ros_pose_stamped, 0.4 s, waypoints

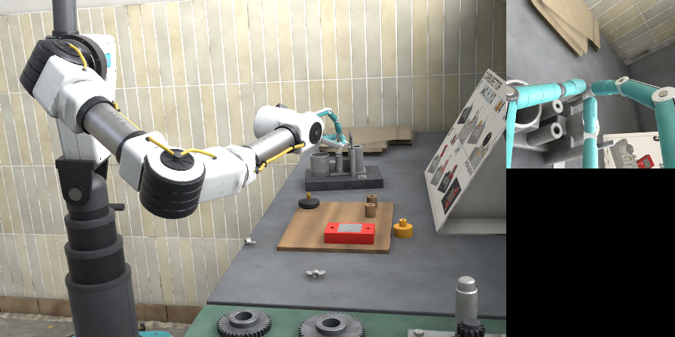R 623 133 124, 49 83 -28, 83 -35 43, 8, tips 0 -13 199, 6 3 199, -10 5 199. Base. Camera 555 -1408 468, -10 96 -26, 99 8 -7
pose: {position: {x: 0.6230, y: 0.1325, z: 0.1244}, orientation: {x: -0.585, y: -0.545, z: -0.576, w: 0.169}}
gripper: {position: 0.0079}
thumb: {thumb_x: 0.0000, thumb_y: -0.0126, thumb_z: 0.1992}
index: {index_x: 0.0063, index_y: 0.0034, index_z: 0.1986}
middle: {middle_x: -0.0101, middle_y: 0.0050, middle_z: 0.1988}
base: {forward: 0.0000, left: 0.0000, turn_left: 0.000}

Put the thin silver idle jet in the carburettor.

pose: {position: {x: 0.6228, y: 0.1345, z: 0.1124}, orientation: {x: -0.574, y: -0.552, z: -0.582, w: 0.161}}
gripper: {position: 0.0000}
thumb: {thumb_x: -0.0010, thumb_y: -0.0056, thumb_z: 0.1972}
index: {index_x: 0.0013, index_y: -0.0006, index_z: 0.1966}
middle: {middle_x: -0.0011, middle_y: -0.0010, middle_z: 0.1958}
base: {forward: -0.0001, left: -0.0010, turn_left: 0.000}
